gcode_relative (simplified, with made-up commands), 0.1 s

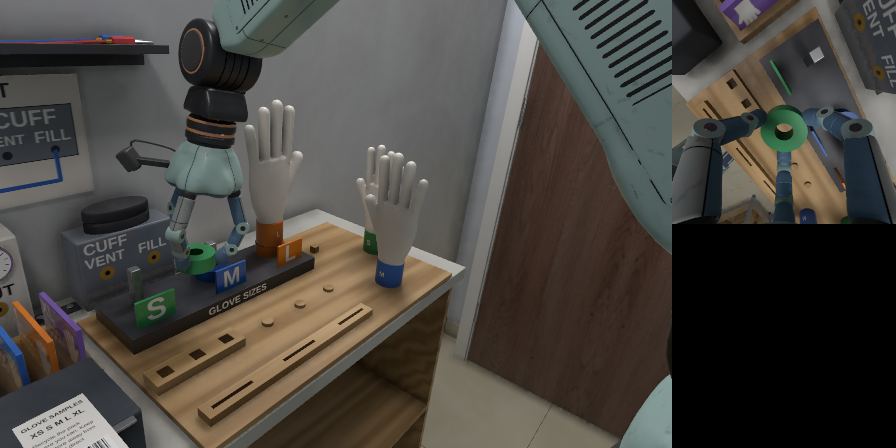R 535 15 129, 7 16 -98, 38 -92 -13, 45, tips 0 -29 146, 27 15 146, -27 16 147. Camera 83 372 424, 50 -77 -40, -82 -57 7

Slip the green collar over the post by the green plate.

G91 G1 X18.5 Y10.8 Z3.7 A0.1 B0.0 C-1.6 S30.0
